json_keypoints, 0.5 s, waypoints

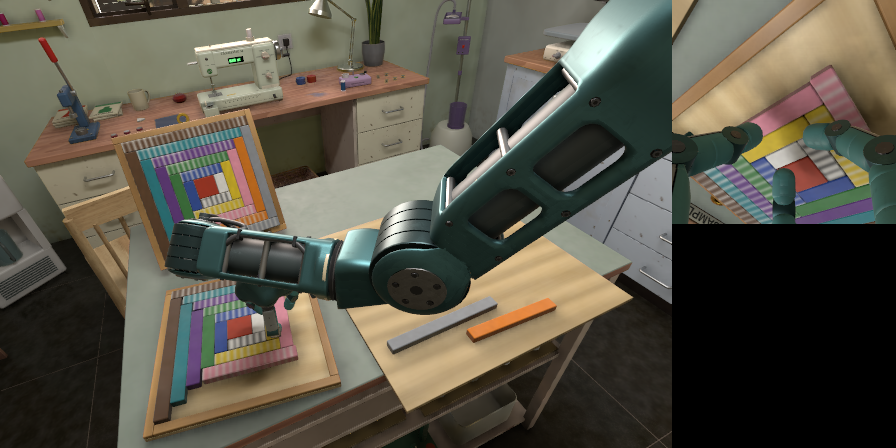R 481 170 81, 15 -8 -99, 2 100 -7, 36, tips 0 -27 152, 22 13 151, -23 13 151. Base. Camera 73 330 583, 64 -48 -60, -64 -76 -7
{"arm": {"points": [463.1, 179.4, 199.1, 480.8, 142.4, 82.9, 482.1, 198.3, 78.8], "thumb": [0.0, -27.4, 151.7], "index": [22.1, 12.8, 151.5], "middle": [-22.6, 13.0, 151.2]}, "base": [0.0, 0.0, 0.000]}

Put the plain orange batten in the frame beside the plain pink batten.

{"arm": {"points": [428.2, -22.9, 197.5, 423.2, -53.7, 77.9, 442.3, 2.9, 77.4], "thumb": [0.0, -28.4, 152.6], "index": [24.8, 14.6, 153.2], "middle": [-24.3, 13.9, 153.0]}}
